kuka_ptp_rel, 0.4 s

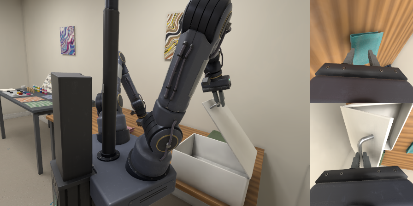R joints 20 0 46 111 -40 65 19, 410 -195 399, 40 -17 -90, -27 92 -29, 10. L joints 44 35 17 126 -150 15 34, 424 325 82, 47 -4 -88, 86 23 45, 42. Torso joints 591. Base. Camera -289 -577 550, 62 75 -23, 78 -62 8

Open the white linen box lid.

R: PTP_REL {A1 0.50, A2 -0.67, A3 -0.80, A4 -0.42, A5 1.14, A6 -0.47, A7 -2.02}
R: GRIP(7.4)
